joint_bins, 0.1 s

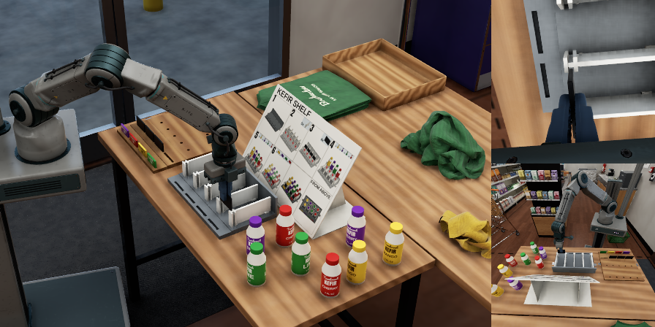R joints 53 52 34 89 -34 50 -114, 553 -292 89, 0 1 -100, 96 30 0, 4. Torso joints 566. Base. Camera 174 -2008 1438, 20 79 -58, 97 -25 0

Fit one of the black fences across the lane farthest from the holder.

128 128 128 128 128 128 128 1 128 128 128 128
